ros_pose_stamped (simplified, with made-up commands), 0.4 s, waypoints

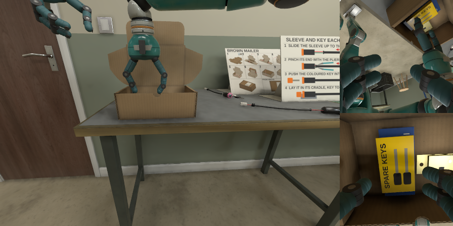R 589 41 884, 11 0 -99, 0 -100 0, 63, tips 0 -40 145, 12 40 147, -12 40 146. L 556 198 1042, -22 -59 -78, 74 -63 26, 35, tips 0 26 144, 12 -26 146, -12 -27 146. Base. Head -4 20. Camera 188 -6 944, 94 -6 -34, -7 -100 0
right_pose: {position: {x: 0.5895, y: 0.0405, z: 0.8837}, orientation: {x: -0.998, y: -0.001, z: -0.055, w: 0.001}}
right_gripper: {position: 0.0628}
right_thumb: {thumb_x: 0.0000, thumb_y: -0.0399, thumb_z: 0.1450}
right_index: {index_x: 0.0115, index_y: 0.0398, index_z: 0.1466}
right_middle: {middle_x: -0.0115, middle_y: 0.0403, middle_z: 0.1461}
left_pose: {position: {x: 0.5565, y: 0.1982, z: 1.0415}, orientation: {x: 0.873, y: 0.359, z: -0.226, w: 0.242}}
left_gripper: {position: 0.0353}
left_thumb: {thumb_x: 0.0000, thumb_y: 0.0259, thumb_z: 0.1444}
left_index: {index_x: 0.0115, index_y: -0.0265, index_z: 0.1460}
left_middle: {middle_x: -0.0115, middle_y: -0.0265, middle_z: 0.1460}
base: {forward: 0.0000, left: 0.0000, turn_left: 0.000}
head: {pan: -0.068, tilt: 0.350}

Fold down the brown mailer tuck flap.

right_pose: {position: {x: 0.5508, y: -0.0008, z: 0.9461}, orientation: {x: -0.998, y: 0.036, z: -0.052, w: 0.009}}
right_gripper: {position: 0.0625}
right_thumb: {thumb_x: 0.0000, thumb_y: -0.0404, thumb_z: 0.1450}
right_index: {index_x: 0.0115, index_y: 0.0392, index_z: 0.1465}
right_middle: {middle_x: -0.0115, middle_y: 0.0400, middle_z: 0.1461}
left_pose: {position: {x: 0.6315, y: 0.1796, z: 1.0796}, orientation: {x: 0.685, y: 0.522, z: -0.361, w: 0.358}}
left_gripper: {position: 0.0408}
left_thumb: {thumb_x: 0.0000, thumb_y: 0.0294, thumb_z: 0.1458}
left_index: {index_x: 0.0115, index_y: -0.0283, index_z: 0.1470}
left_middle: {middle_x: -0.0115, middle_y: -0.0284, middle_z: 0.1469}
base: {forward: 0.0001, left: 0.0000, turn_left: 0.000}
